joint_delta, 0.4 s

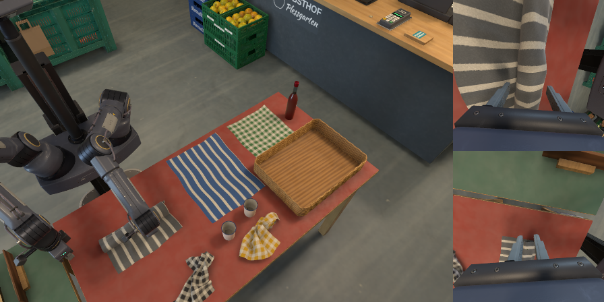R joints 3 33 6 90 -27 61 91, 508 -236 171, -1 0 -100, -97 -25 0, 22. L joints -36 86 -57 54 -138 -94 87, 505 37 46, -50 0 -87, -87 1 50, 76. Torso joints 536. Base. Camera 1118 1 1216, -47 36 -80, 62 78 -1

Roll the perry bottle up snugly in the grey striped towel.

L389442477703533712436500 B500500500
